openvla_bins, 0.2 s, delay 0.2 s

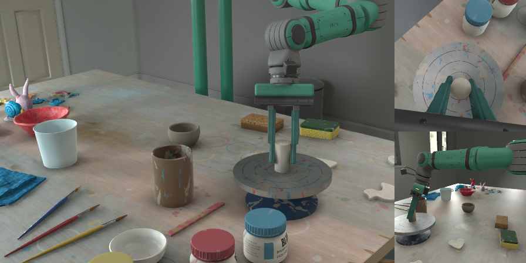R 193 59 1155, -2 100 1, -98 -2 18, 35. Camera 581, -4 -94 -35

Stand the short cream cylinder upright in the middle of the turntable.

126 131 130 128 129 128 58
